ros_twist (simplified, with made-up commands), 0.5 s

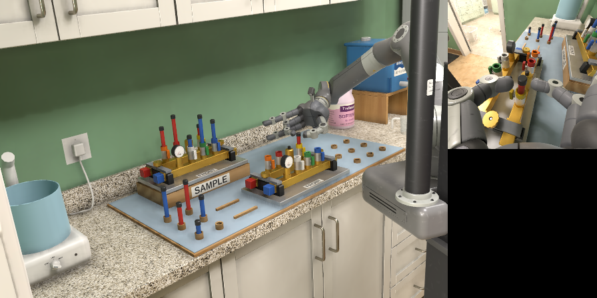R 529 179 1028, -62 72 -31, 76 65 1, 27, tips 0 -26 158, 30 122 159, 0 24 160, -30 121 160. Camera -887 789 1502, 92 -23 -31, -27 -96 -9

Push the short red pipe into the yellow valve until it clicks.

twist: {linear: {x: -0.001, y: -0.001, z: 0.096}, angular: {x: -0.72, y: -0.61, z: -0.24}}
gripper: {position: 0.027}
thumb: {thumb_x: 0.000, thumb_y: 0.000, thumb_z: 0.000}
index: {index_x: 0.000, index_y: 0.000, index_z: 0.000}
middle: {middle_x: 0.000, middle_y: 0.000, middle_z: 0.000}
ring: {ring_x: 0.000, ring_y: 0.002, ring_z: -0.002}
